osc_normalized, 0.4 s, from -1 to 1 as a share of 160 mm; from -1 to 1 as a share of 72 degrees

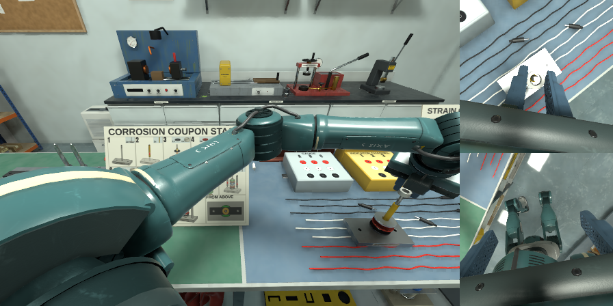R 335 -110 449, 0 0 -100, 0 -100 0, 110. L 617 -22 183, 49 -3 -87, -7 -100 -1, 23. Base. Head 44 34. Camera 93 61 503, 60 57 -56, 69 -72 0

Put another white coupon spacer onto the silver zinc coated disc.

[0.000, 0.000, 0.000, 0.000, 0.000, 0.000, -1.00, 0.007, -0.008, -0.078, 0.000, 0.000, 0.000, 0.75, 0.000, 0.000, 0.000, 0.000, 0.000]
